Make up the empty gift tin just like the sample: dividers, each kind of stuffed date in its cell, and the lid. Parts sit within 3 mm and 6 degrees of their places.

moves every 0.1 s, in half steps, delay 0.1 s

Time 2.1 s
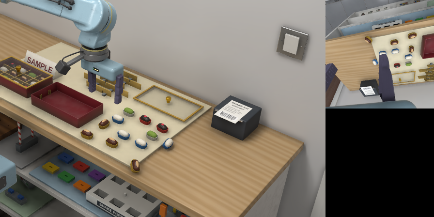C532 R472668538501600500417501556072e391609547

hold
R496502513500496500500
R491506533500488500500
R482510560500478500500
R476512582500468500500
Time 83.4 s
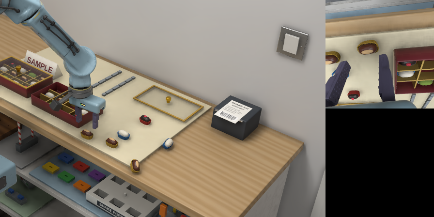C532 R457722582501600501412501547049e405612553

hold
R501516503499500502500
R501532503
R501538503
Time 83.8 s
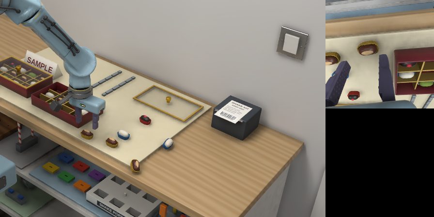C532 R457723582501600501411501547049e407613553

R500532500
R501522498
R503514499500500500492
R503506499
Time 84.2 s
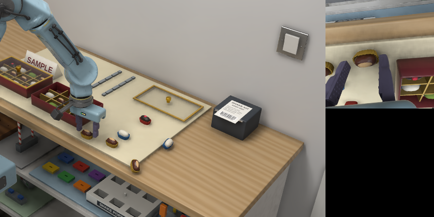C532 R457730582500600501412500547049e413616554

R503502499
hold
hold
hold
R500480500
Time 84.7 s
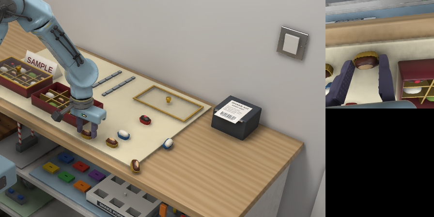C532 R457731582500600501412500547041e413616554

R499456502
R484438515503502504500
R467434531504504506500
R444454555505506509500
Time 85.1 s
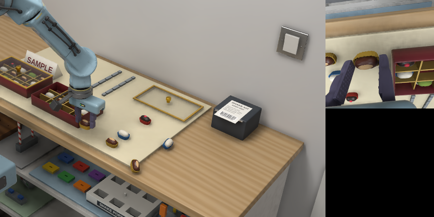C532 R455721584499600502412498548041e406613554

R426480575506506510500
R417496584506506510500
R413500584507506512500
R412500586507506512500
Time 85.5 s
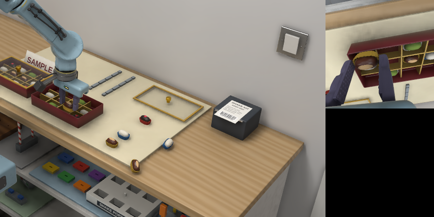C532 R436716603491599507415489552041e395609559

R416502582506506510500
R420502577506506510500
R432506567506506510500e509504513
R453512546505504507500
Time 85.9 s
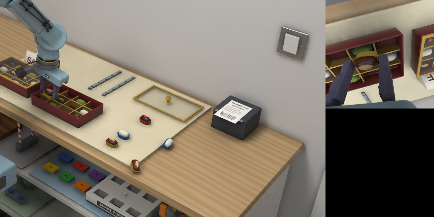C532 R419716619484598512419480555041e394609563

R470518530505502504500
R484512515503502504500
hold
hold
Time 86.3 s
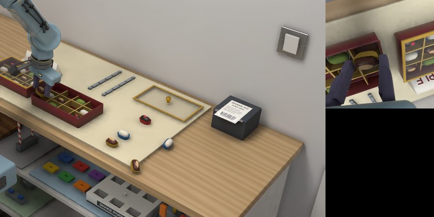C532 R415719622482597514420477555041e397610565

hold
R502512501
R500524500
R500524500
R498518499500500500503
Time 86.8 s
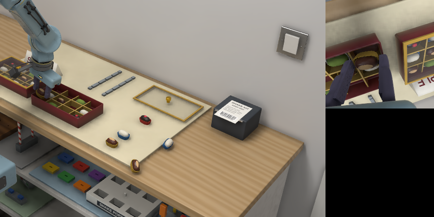C532 R415721623482597514420477555041e399611566

R500510500
hold
hold
R506480496498500499504
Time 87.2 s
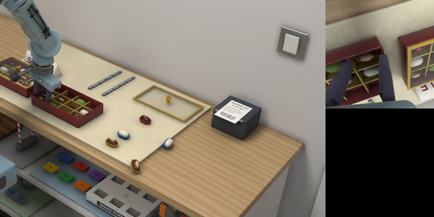C532 R415724623482597514420477555044e402612567

R518462491499500497500
R545464475498498495500
R575476461496500494500
R593490450495500493500
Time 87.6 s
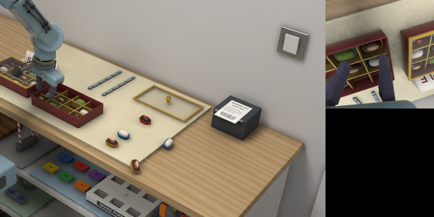C532 R420718620484598513419480555048e397610564

R603496443495500493500
R606500442495500493500
R608502441493500492500
R608502443493500492500e551518478
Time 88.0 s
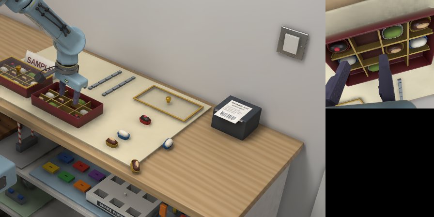C532 R442716608489599509418486556048e403612560

R608502441494500490500
R607500441495500491500
R605500444495498493500
R599506448495500493500
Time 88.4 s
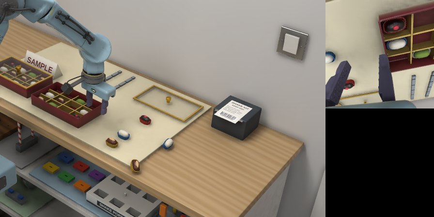C532 R468717595496600504418494556048e417618555

R584514454495500493500
R557522470496500494500
R532528484498500495500
R511518496
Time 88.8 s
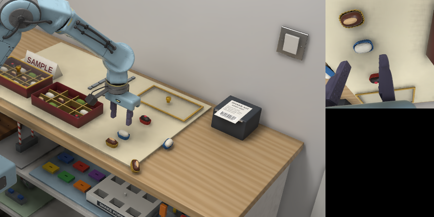C532 R484720586500600501417499556048e425622554

R502506501
hold
hold
R499516502500498500500
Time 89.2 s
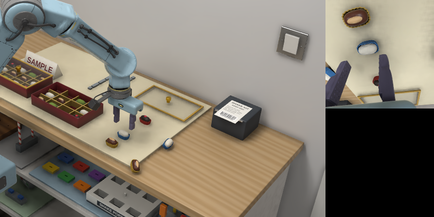C532 R485722586501600501417500556048e425623554

R501532503
R502538501
R501532498
R501524498
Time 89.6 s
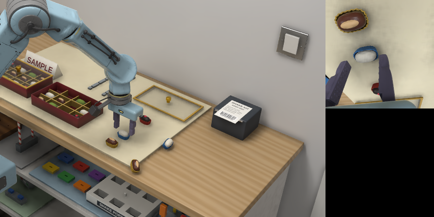C532 R485729586501600501417500556048e429625554

R503514499500500500493
R503506499
R503502499
hold
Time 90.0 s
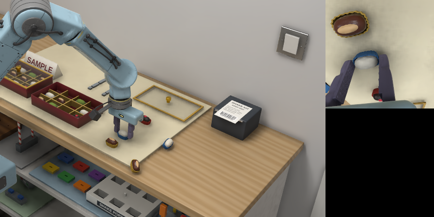C532 R485731586501600501417500555041e431626554

hold
hold
R500480500
R497458501
R483440507e462474495
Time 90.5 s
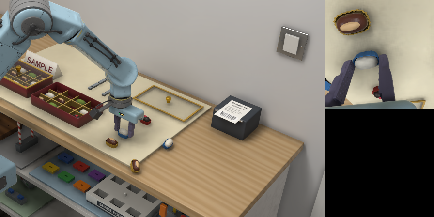C532 R485728586501600501417500556041e430626554

R466436515e449466500
R437452529e439464511
R410478543e435466520
R399494549e438470523
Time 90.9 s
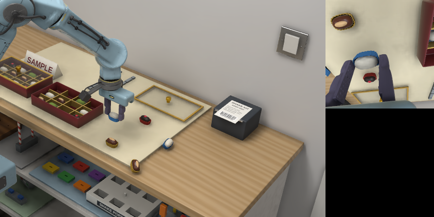C532 R472717592501600501417500555041e416617556

R394498549500502500500e438472523
R397500548
R400500547499502502500
R408504542
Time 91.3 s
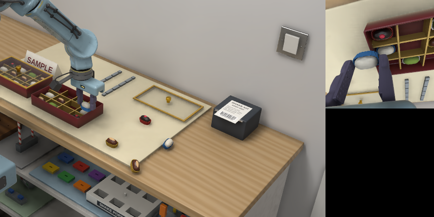C532 R449716602501600501418500557041e402612561

R422510538
R446516525
R468520516500500500500
R486516506
